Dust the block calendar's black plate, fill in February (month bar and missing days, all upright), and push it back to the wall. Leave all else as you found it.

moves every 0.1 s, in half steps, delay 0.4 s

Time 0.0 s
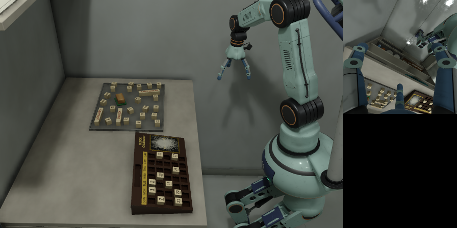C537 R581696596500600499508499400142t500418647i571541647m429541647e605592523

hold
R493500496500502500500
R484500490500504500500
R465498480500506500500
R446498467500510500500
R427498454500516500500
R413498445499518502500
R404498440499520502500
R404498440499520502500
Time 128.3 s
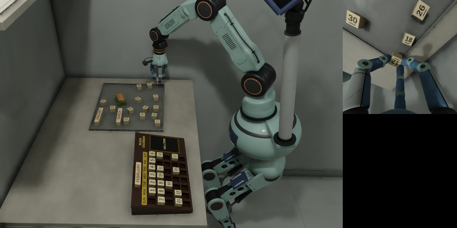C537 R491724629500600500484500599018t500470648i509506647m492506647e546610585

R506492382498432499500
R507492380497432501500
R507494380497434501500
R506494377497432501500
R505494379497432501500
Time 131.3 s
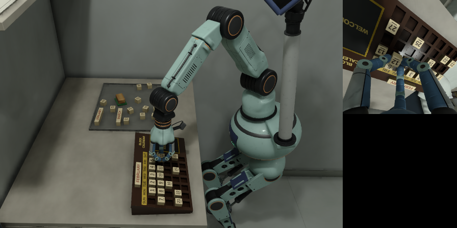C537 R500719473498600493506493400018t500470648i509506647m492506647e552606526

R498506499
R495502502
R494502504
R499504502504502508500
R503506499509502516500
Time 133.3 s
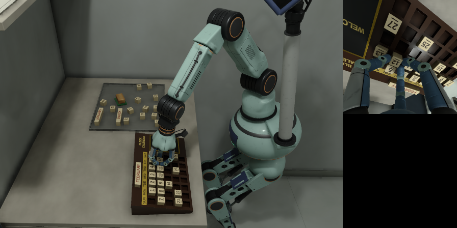C537 R498725473486599497503498400021t500469646i510507647m491508647e552606523

Rt500491502i498503501m499502501
Ri496502500m500502501
Ri496502499
Ri497503499m501502501
R499496502i500504500m501502500
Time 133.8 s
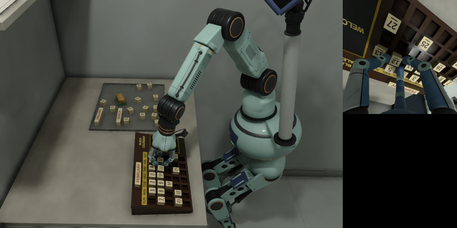C537 R498725473486599497503498400025t500467647i513506649m488508647e552606523

R503482503i501503500
R504472508t500492501i502502500m499502499
R501472517500502500500t500493500i502500500m499499499
R495478534501504498500i502499500
R487486557499508496500t500502499i502499500m499498500
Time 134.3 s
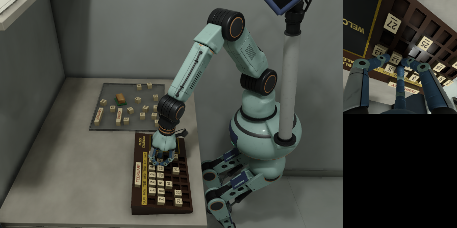C537 R498725473486599497503498400024t500466647i509507648m489509648e553606523

R479494580499510496500t500504499i502499500m499499500
R475500597499510496500t500504499i502500500m499499500
R475504605499512496500
R472506607501514496500
R471506609502512494500t500501500i501500499m499500500
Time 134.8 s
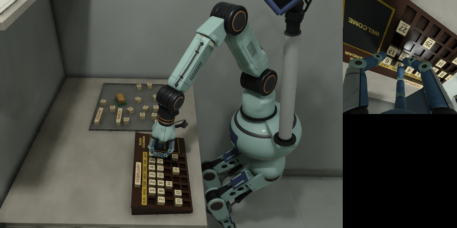C537 R497719480487599497500497400032t500458648i512508648m488509647e555602529

R471506609502512494500
R471506609501514496500i500500499
R471508609501514496500
R471508609501512496500
R472508607501512496500
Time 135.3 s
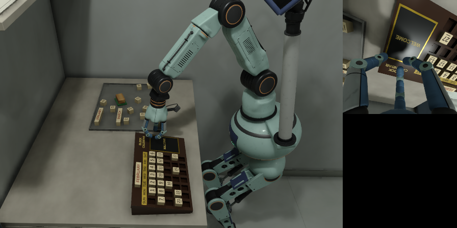C537 R490719509492600498489497401030t500462647i513508648m487508647e554600540

R474510607502514494500
R473512609504514495500
R473510603503512497500
R478510590501510496500
R483508568501508498500
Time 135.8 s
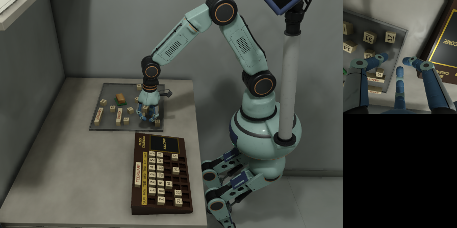C537 R482721539496600498476497403030t500462647i513508647m487508647e550601550

R487508544503506499500
R494506525
hold
R499500502
hold
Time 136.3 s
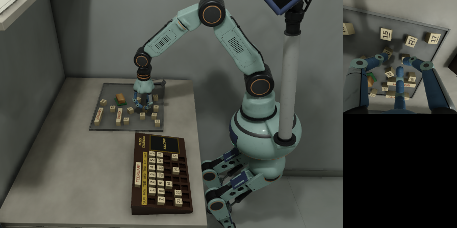C537 R476724565500600499466499406030t500462647i513508647m487508647e543606559

hold
R502512501
R503524503
R501528503500502500500
R502526501
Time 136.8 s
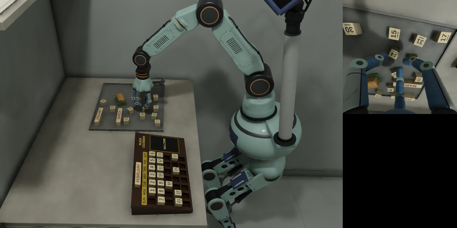C537 R475725568500600500465500406030t500462647i513508647m487508647e542607560

R501520498
R500514500
R500508500
hold
hold
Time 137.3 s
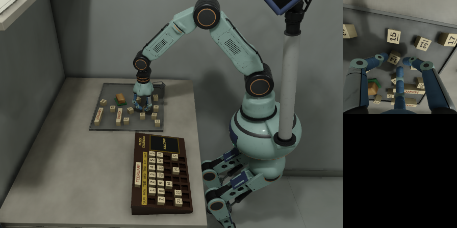C537 R476731568500600500464500407030t500462647i513508647m487508647e540609560

hold
Rt500502501i498499500m502499500
hold
Rt500502501
Rt500504500i498499500m502499500
Rt500504500i498499500m502499500
Rt500504500i498499500m502499500
Rt500504500i498499500m502499500
Rt500504500i498498500m502498500
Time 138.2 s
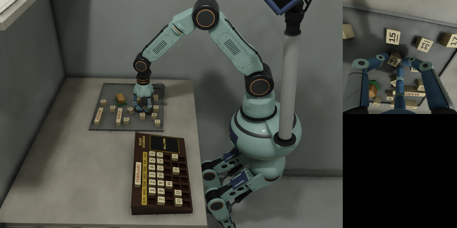C537 R476733568500600500464500407027t500464648i512507647m488507647e539610560

Rt500505500
Rt500505500i498497500m502497500
Rt500507499m502496499
Rt500508498i498496499m503495498
R500498500t500509497i498495498m502495498
R500478500i499495498m501495498
R501458498
R504452489500498500500
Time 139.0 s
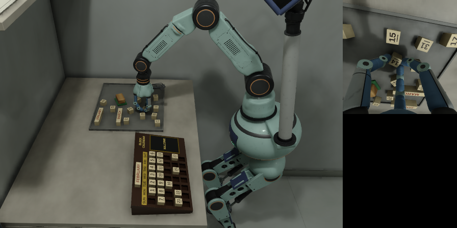C537 R476732568500600500464500407019t500470649i509506648m491506648e539610560

R507458473
R512468447500496500500
R518478424498494499500
R523484402497492501500
R525486390497490501500
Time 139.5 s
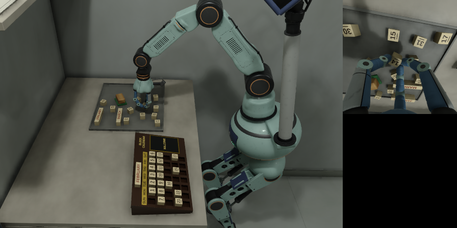C537 R476725567500600500465500406019t500470648i509506648m491506647e543607559

R527490383497490501500
R528492381496490501500
R527492383496490499500
R527492383498490499500
R527494383497490501500
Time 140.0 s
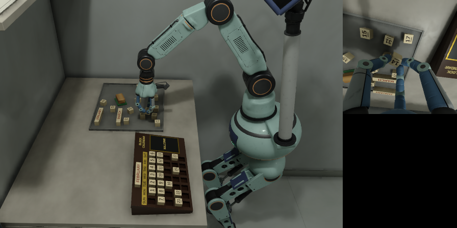C537 R481719545499600499471499404019t500470648i509506647m491506647e550602552

R528496381496490501500
R527498383496490501500
R527498383496490501500
R527498383497490501500
R527502383497490501500
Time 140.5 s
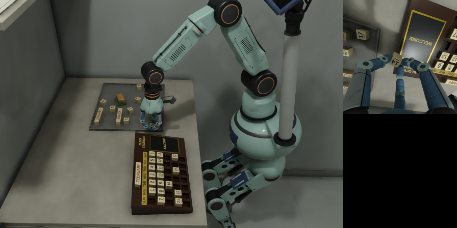C537 R489717513498600498480498402019t500470648i509506647m491506647e553601542

R527504383496490501500
R527504384496490499500
R527504384497490501500
R527506384497490501500
R529506383496488501500
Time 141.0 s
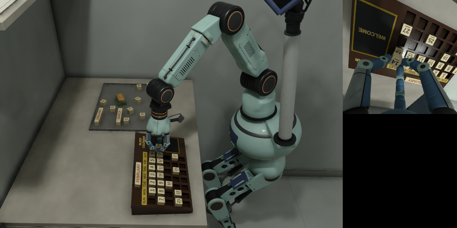C537 R497716480498600496489496401019t500470648i509506647m491506647e553604529

R528508387497490501500
R523508400497492501500
R518510415497492501500
R514510439497494501500
R508510465
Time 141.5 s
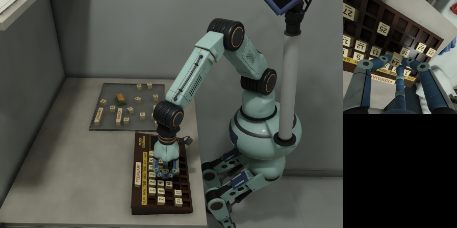C537 R505718444497600494501494400019t500470648i509506647m491506647e552615509

R503506484
hold
hold
hold
R499508502
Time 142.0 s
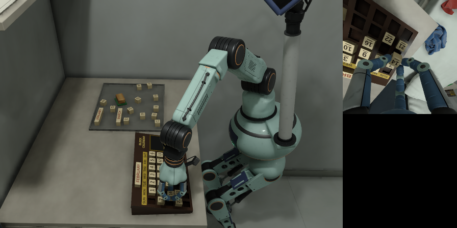C537 R509720427497600493505494400019t500470648i509506647m491506647e552623500

R501516504501498503500
R499518504
R497514501
R497512501
R497508501
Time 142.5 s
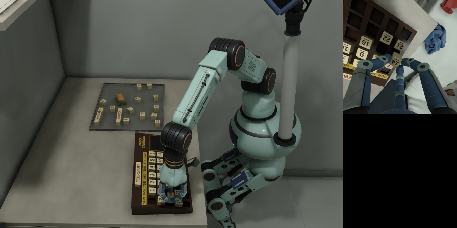C537 R509721427497600493505493400019t500470648i509506647m491506647e552623500

R496504501
R495502502502500501500
R497504501506502508500
R503506499509502516500
R507508498509502518500
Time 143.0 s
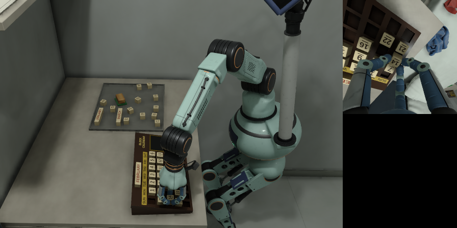C537 R509725428496600494506494400019t500470648i509506647m491506647e551624499

R508508496505502516500
R503508497502500511500
R501506498
hold
hold
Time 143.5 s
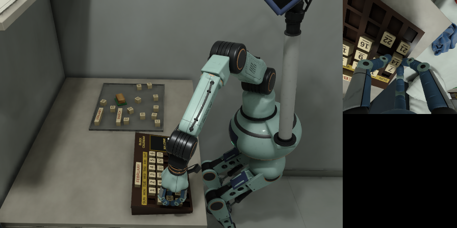C537 R509726427487599499505500400019t500471648i509506647m491506647e553624497

hold
Rt500497499i502501500m498501500
Rt500498499
Rt500498499
Rt500497499i502501500m498501500
Rt500495500i501500500m499500500
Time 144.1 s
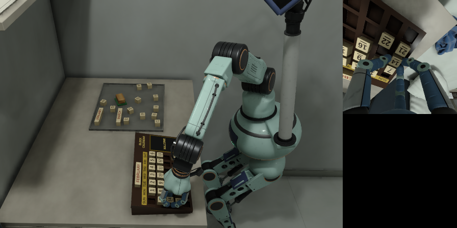C537 R509727427482598500505501400019t500470648i509506647m491506647e555624496

Rt500494500
Ri501500500m499500500
hold
hold
hold
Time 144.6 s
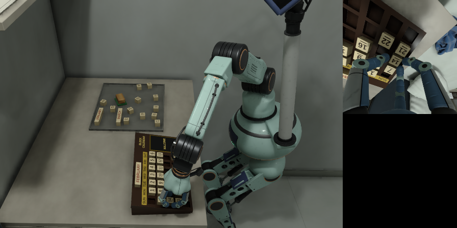C537 R509727427482598500505501400026t500464647i512507647m488507647e555624496

R502486501t500501500
R505472504i501500499
R504468514500504500500m499500499
R500474530498510499500
R493482552497518497500t500500499
R489492576497524497500
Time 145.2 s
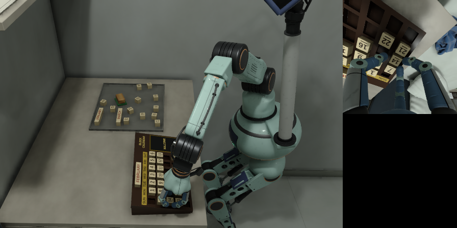C537 R509726427482598500505501400029t500461647i512508647m488508647e555624496

R485496600495530496500
R482498614493536496500
R480500622496540494500
R478502621496540494500
R478502619496538494500
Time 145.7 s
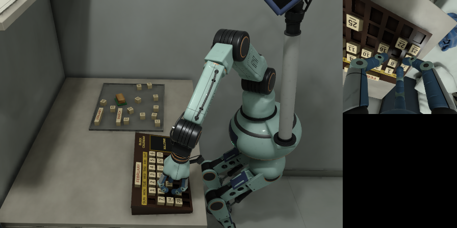C537 R508720439483599500493499400030t500462647i513508646m487508646e556615505

R480502622497538497500
R480502620497538497500
R480502620498540495500
R480502622498540495500
R480504620498538495500
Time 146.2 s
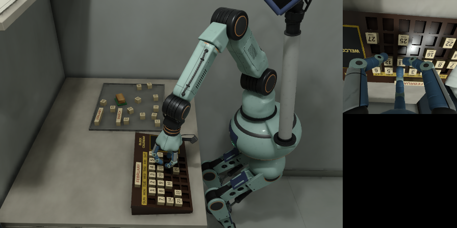C537 R502720471487599499458494410030t500462646i513508646m487508646e555604524

R478504619498538495500
R480504622499540496500
R480504620499540496500
R480506620499538496500
R480506622499538496500
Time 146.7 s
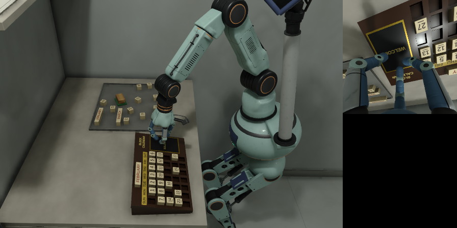C537 R497721505491600499427493432030t500462646i513508646m487508646e557599539

R480506620499538496500
R478506621501540496500
R478508619501540496500
R483508604501534496500
R485506588501528496500
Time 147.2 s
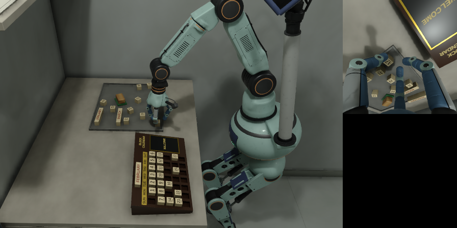C537 R492723538496600499407496463030t500462646i513508646m487508646e555598550

R488504561503520499500
R493504538503512499500
R497502516
hold
hold
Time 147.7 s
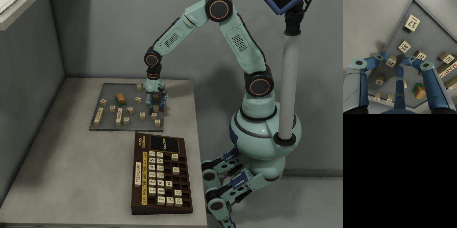C537 R487724568500600499400500497030t500462646i513508646m487508646e550602559

hold
hold
R499512502
R499524502
R499528502
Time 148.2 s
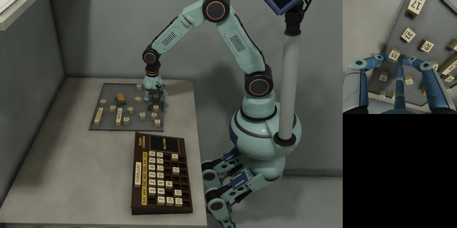C537 R486725573500600500400500502030t500462646i513508646m487508646e548603561

R500526500
R502520501
R500514500
hold
R500502500
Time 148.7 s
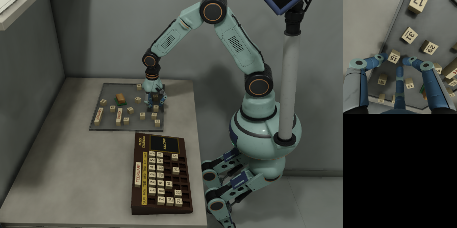C537 R486730574500600500400500502030t500462646i513508646m487508646e546604562

hold
hold
Rt500503501i498499500m502499500
Rt500502501
Rt500502501
Rt500503501i498499500m502499500
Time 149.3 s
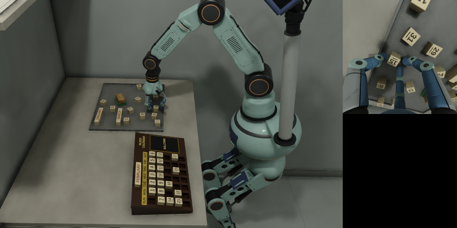C537 R486733574500600500400500502030t500462646i513508646m487508646e544606562

Ri498499500m502499500
Rt500504500i498499500m502499500
Rt500505500i498499500m502499500
Rt500505500
Rt500505500i498498500m502498500
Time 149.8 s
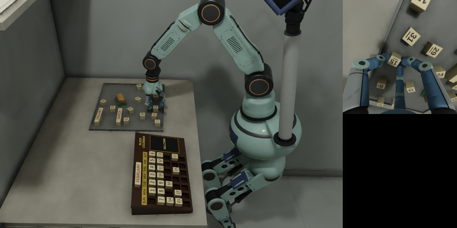C537 R486732574500600500400500502024t500466648i511506646m489506646e544606562

Rt500506499
Rt500508498i499497500m501497500
Ri498496499m502496499
R500498500t500509497i498495498m502495498
R500480500
R501462498
R502456488500496500500
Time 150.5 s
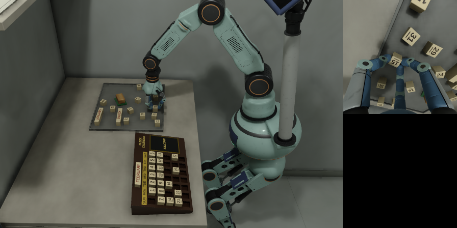C537 R486732574500600500400500502019t500470649i509506648m491506647e544606562

R505462474500490500500
R509472450498482499500
R513482426497474501500
R515488406497468501500
R518490392498464499500
